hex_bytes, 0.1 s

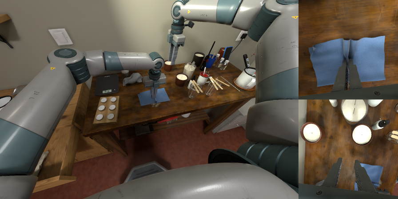R 148 352 621, 0 100 0, 25 0 -97, 36. L 29 516 451, 0 100 0, 96 0 28, 5. Base. Head -14 50. Camera 677, 0 77 64, 100 0 0

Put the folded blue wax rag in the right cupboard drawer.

800800800800800800B8B8008007A7800800800F23800800800800800
